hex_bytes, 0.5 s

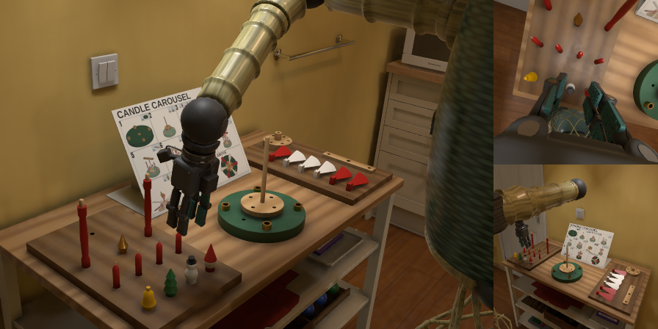R -89 581 997, -14 98 13, 64 -1 77, 40. Base. Camera 752, 2 41 91, 100 -6 0

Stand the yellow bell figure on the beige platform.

6AC3059F88078AB80AA49800800800
